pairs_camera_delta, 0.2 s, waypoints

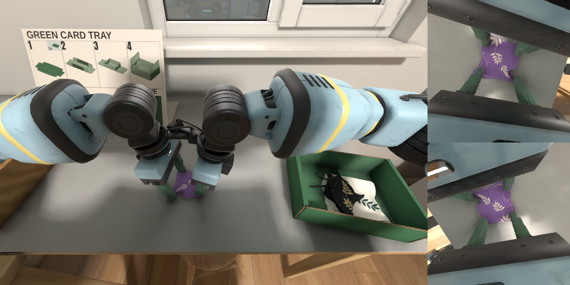R -28 95 398, -22 65 73, 20 -70 69, 49. L -93 97 404, 18 71 68, -15 70 -69, 66. Base. Head 0 46. Camera 1151, 0 -70 -71

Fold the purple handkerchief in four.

R: position x=-1 y=+2 z=+3 rotation rx=-0.1 ry=+0.0 rz=-0.1 | L: position x=-5 y=+12 z=+12 rotation rx=-1.5 ry=-1.1 rz=+0.5 grip=+1 | base forward=+0 left=+0 turn_left=+0.0
